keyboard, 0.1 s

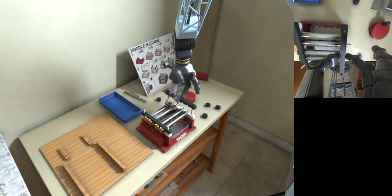R 142 544 757, 3 100 2, 74 -3 67, 10, tips 0 -18 175, 30 94 177, 0 15 177, -30 95 177. Base. Camera 697, -2 59 81, 100 3 0

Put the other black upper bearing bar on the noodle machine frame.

> f2 x10
